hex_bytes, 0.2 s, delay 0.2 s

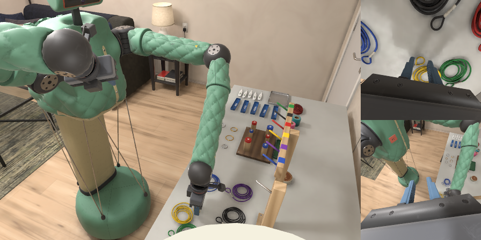R -203 327 623, 4 68 73, 99 -14 8, 30. L 68 906 638, 0 100 0, -27 0 -96, 33. Camera 1713, 0 59 81, 100 0 0

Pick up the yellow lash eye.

800800800800800800BA380080384D800800800B32
